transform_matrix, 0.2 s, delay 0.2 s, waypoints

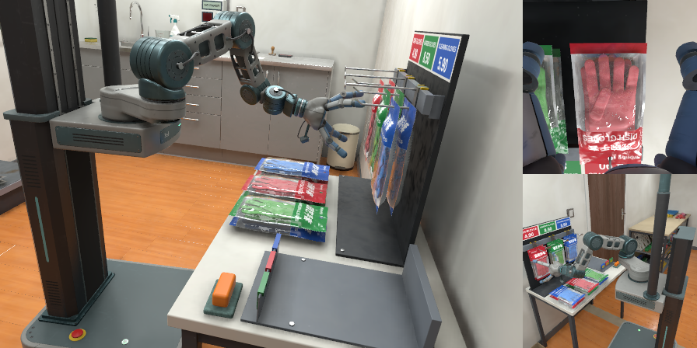R 708 173 210, 98 -10 -17, 20 68 70, 160, tips 0 -112 145, 112 0 145, 0 112 145, -111 0 145. Base. Camera 525 -979 489, -8 92 -38, 99 11 7
matrix: -0.044 0.196 0.980 0.708 0.723 0.683 -0.104 0.173 -0.689 0.704 -0.172 0.210; gripper: 0.160; thumb: 0.000 -0.112 0.145; index: 0.112 0.000 0.145; middle: 0.000 0.112 0.145; ring: -0.111 0.000 0.145
base: 0.000 0.000 0.000

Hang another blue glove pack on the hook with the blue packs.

matrix: -0.153 0.307 0.939 0.677 0.733 0.673 -0.101 0.175 -0.663 0.673 -0.328 0.203; thumb: 0.000 -0.111 0.146
